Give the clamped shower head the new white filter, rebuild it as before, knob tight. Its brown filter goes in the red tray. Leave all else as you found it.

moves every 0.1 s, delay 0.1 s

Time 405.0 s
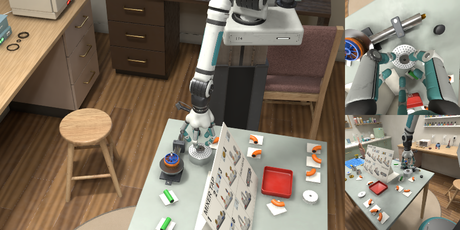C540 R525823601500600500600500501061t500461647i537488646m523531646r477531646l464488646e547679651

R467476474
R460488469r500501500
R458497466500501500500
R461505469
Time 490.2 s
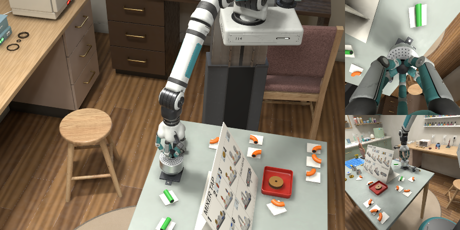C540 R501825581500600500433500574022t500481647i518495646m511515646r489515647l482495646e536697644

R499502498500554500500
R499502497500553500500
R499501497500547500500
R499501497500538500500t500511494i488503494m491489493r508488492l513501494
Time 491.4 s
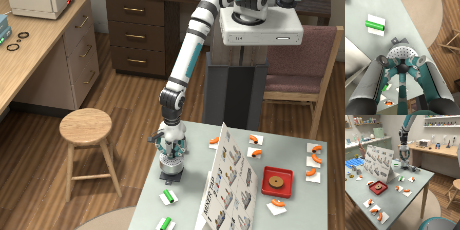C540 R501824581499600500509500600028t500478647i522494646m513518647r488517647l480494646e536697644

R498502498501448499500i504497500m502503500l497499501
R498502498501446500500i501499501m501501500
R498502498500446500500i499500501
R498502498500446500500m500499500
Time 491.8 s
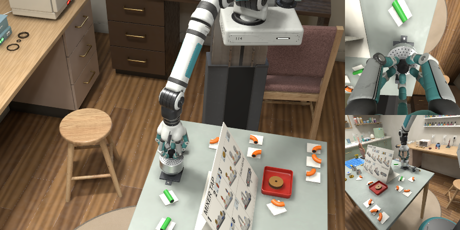C540 R501824581500600500445500583035t500474646i526492646m515521646r485520646l476492647e536697644

R498502498500446500500
R498502498500446500500
R498502498500446500500
R498502498500446500500
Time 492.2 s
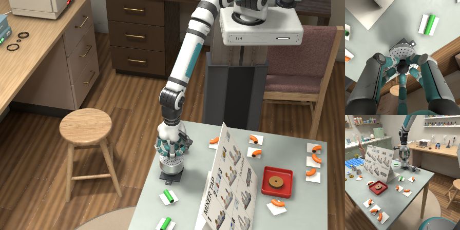C540 R501824581500600500402500519035t500474646i524492647m515520646r485521646l476492647e536697644

R499502497501446500500
R499502498501446500500
R498503498501446500500
R498502498500446500500
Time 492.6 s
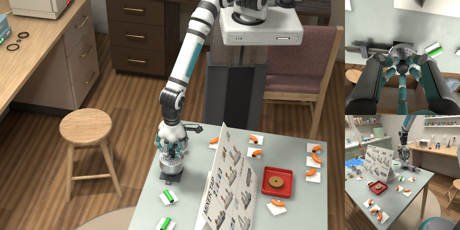C540 R501824581499600500418500442035t500474646i524492647m515520646r485521646l476492647e536697644

R498502497500446499500
R498502498500446500500
R498503498501446500500
R499502498501446500500
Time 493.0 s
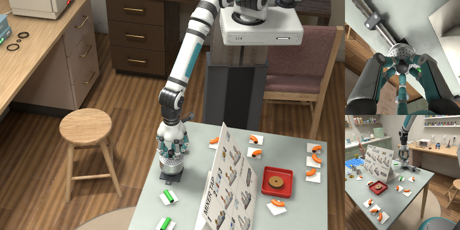C540 R501824581500600499495499400035t500474646i524492647m515520646r485521646l476492647e536697644

R499502497500446500500
R498502497500446500500
R498502498500446500500
R498502498500446500500
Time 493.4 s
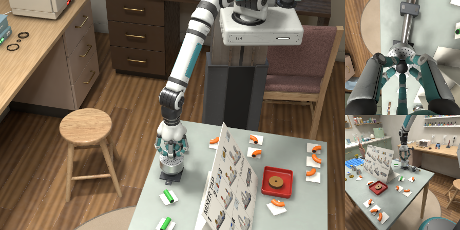C540 R501824581500600500568500427035t500474646i524492647m515520646r485521646l476492647e536697644

R498502498500446500500
R498502498501446500500i499500500m500501500l501500500
R498502498501452500500t500504500i496501500m498498500r502497500l504501500
R499502498500461500500i495502500m497497500r503496500l505502500
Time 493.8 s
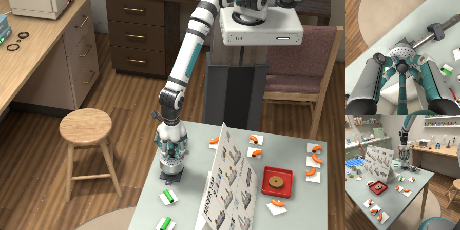C540 R501824581500600500599500488035t500474646i524492647m515520646r485521646l476492647e536697644

R499502498500475500500t500504500i495502500l505502500
R498502498500489500500t500504500i495502500m497497500r503496500l505502500
Rt500499500i499500499m497497500r503496500l501500499
Rt500499500m498496500r503496500
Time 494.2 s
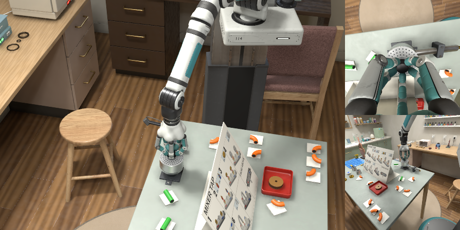C540 R501824581500600500596500528026t500479647i520494647m512517646r488517647l480494647e536697644

Rt500501500i497500499m500499500r501498499l503501499
Rt500506498i491503497m497495497r504494496l509503497
Rt500511495i485505493m493491493r507490492l515505493
Rt500512494i482506491m491488491r510487491l517506491
R498502497500504500500
R498502497500516500500t500510495m491489493r509487492
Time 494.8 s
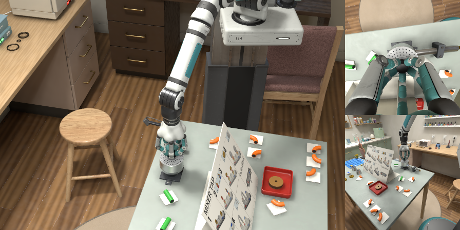C540 R501824581500600500596500528023t500480646i519494647m511515646r489515646l482494647e536697644

R498502497500530500500
R498502498500543500500i483506490
R499502498500550500500
R499502498500553500500
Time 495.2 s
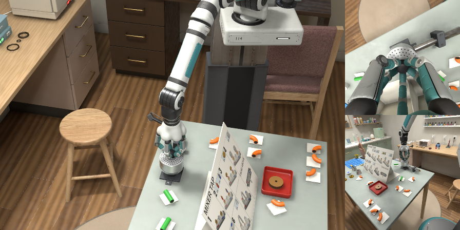C540 R501824581500600500598500478023t500480646i519494647m511515646r490516646l482495647e536697644

R499502498500554500500
R499502498500555499500
R499502498500555499500
R498502498500554500500
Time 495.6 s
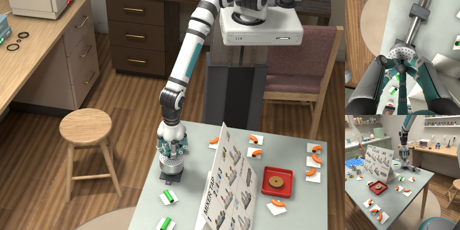C540 R501824581500600499552500414022t500480646i518494647m511515646r489516646l482494647e536697644

R499502498501554500500
R499502498500555499500
R499502498500555499500i484507490r508488492l517506490
R499502498500554500500
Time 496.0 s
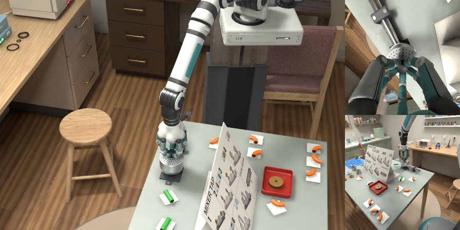C540 R501824581500600500474500403023t500480646i518494647m511515646r489516646l482494647e536697644

R499502497500554500500
R499502497500554500500
R499502497500555499500
R499502497500555499500
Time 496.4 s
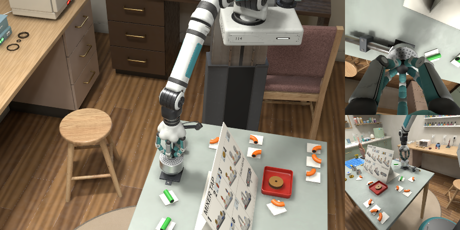C540 R501825581499600500413500451023t500481646i518495646m511516646r489516646l481495647e536697644

R498502498500554500500
R499502498500554500500t500508496i484505491m492489493
R499502497500555500500
R498502497500555500500
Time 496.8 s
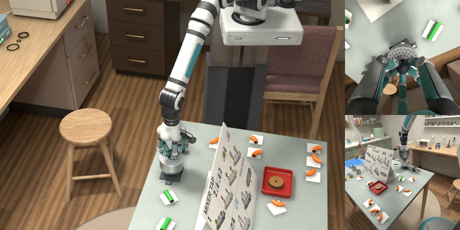C540 R501825581500600500404500529023t500481646i518494646m512516646r490517646l482497646e536697644

R498502497500554500500i484509490m489490492r507485492l517502490
R498502497500555500500
R498502497500551500500i484510490m488491493r506485492
R499502497500539500500r505485493l517500491
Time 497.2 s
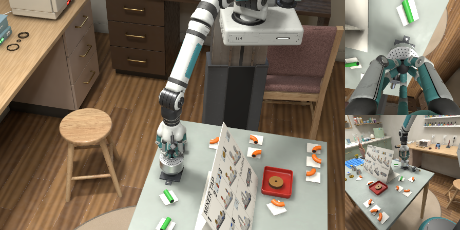C540 R501825581500600500454500589023t500481646i518493647m513515646r492518646l482498646e536698644

R499502498500525500500i485512490m486492493r502484493l518497491
R499502498500512500500i486513490m485493493r501483493l519495491
R499502498500504500500i486515490m484494493l519494491
Rm484495493r500482493l520493491
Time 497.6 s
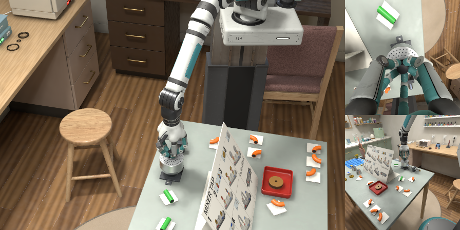C540 R501825581500600500483500599023t500481646i517492646m514513646r493518646l481500646e536698644

hold
Rt500505498i490507494m492495496r503490496l513498494
Rt500501499i498502499m498499499r500497499l503500499
Rt500499500i500499500m501500500r500501500l500501500
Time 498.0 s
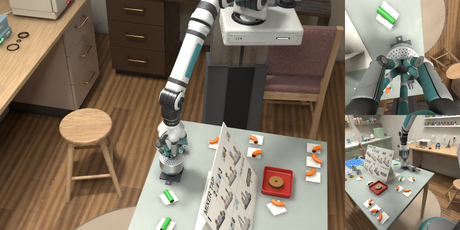C540 R501825581500600500484500599025t500480646i518491647m516514646r493519647l480500646e536697644

Ri501500500m500501500l499500500
Rt500499500r499500500
Ri501501499m499501499r499500499l499498499
Rt500496499i503500499m501504499r497503499l496498499
Rt500497500i504500500
Rt500498500i503500500m501504500l497499500
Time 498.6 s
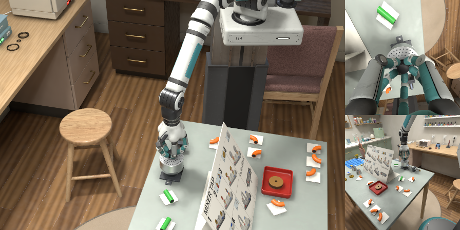C540 R501825581500600500484500599031t500477646i521491646m517517645r491522646l477499645e536697644

Ri503500500m500502501r497501501l498497501
R498500498t500497501i504500500m500504501r495501501l497495501
R498496498t500493501i507499500m502506501r493503501l494494501
R498491497t500489500i509498500m504509500r492506500l491494500
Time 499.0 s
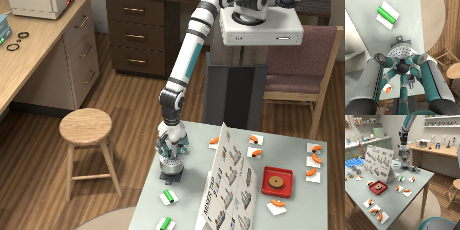C540 R501824581500600500484500599038t500474646i526491646m517521646r486523647l474494646e536697645

R498484497t500488500i511497500m506510500r491508500l489494500
R499476498t500488500i512497500m506510500r492509500l489495500
R499467500t500491500i510497500m505508500r493508500l491496500
R501460503
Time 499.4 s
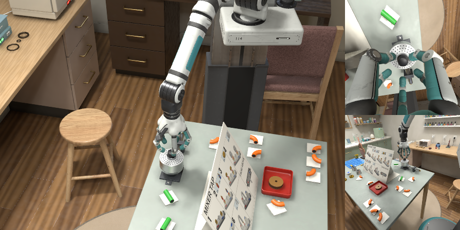C540 R501813581500600500484500599064t500459647i538487646m523532646r477532647l462488646e538690648

R504458510i503499500
R508462515
R511471521
R512480522
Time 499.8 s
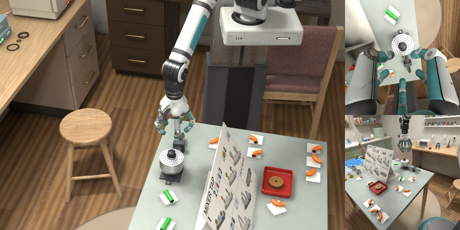C540 R505796588499600500484500599070t500457646i541486646m525534646r475535646l460487646e543676656

R509489517
R505495510
R501500503
hold
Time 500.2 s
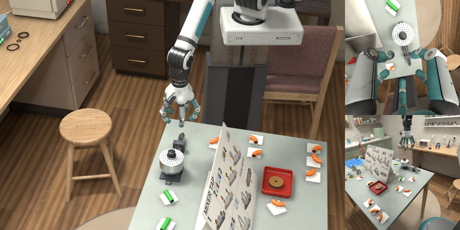C540 R508792595500600500484500599070t500457646i541486646m525534646r475535646l460487646e545670661

hold
hold
hold
hold
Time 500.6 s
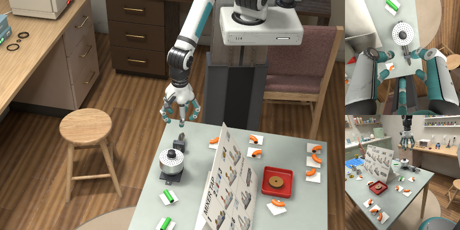C540 R508792594500600500484500599070t500457646i541486646m525534646r475535646l460487646e545670660

hold
hold
hold
hold
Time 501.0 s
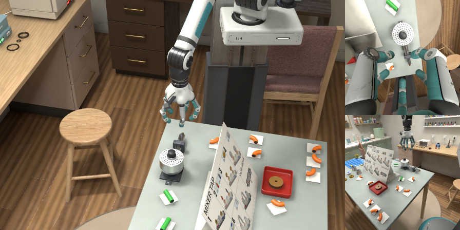C540 R508792594500600500484500599070t500457646i541486646m525534646r475535646l460487646e545670660

hold
hold
hold
hold
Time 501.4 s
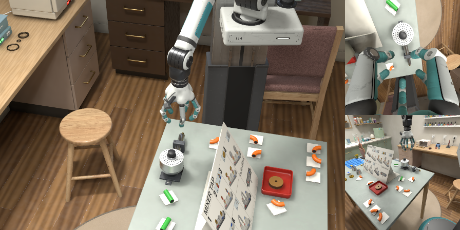C540 R508792594500600500484500599070t500457646i541486646m525534646r475535646l460487646e545670660

done
